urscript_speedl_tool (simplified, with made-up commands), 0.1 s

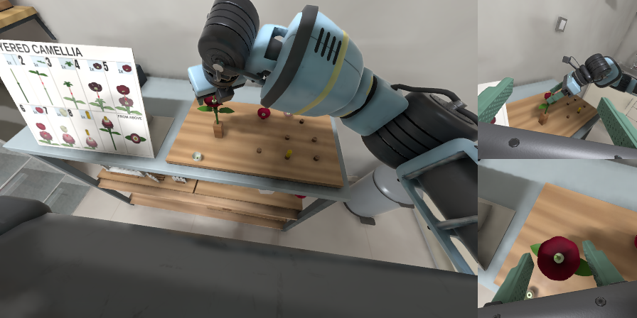R -67 268 366, -26 82 51, 89 0 45, 65. L -331 80 231, 84 7 53, 54 -7 -84, 110. Base. Camera 447, 0 85 53, 100 0 0

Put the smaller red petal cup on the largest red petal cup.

right: speedl(in_tool([0.063, 0.019, -0.083, 0.00, 0.00, 0.00]), a=5)
right: rq_move(92)
left: speedl(in_tool([0.000, 0.000, 0.000, 0.00, 0.00, 0.00]), a=5)
left: rq_move(0)
set_base([0.000, 0.000, 0.00])
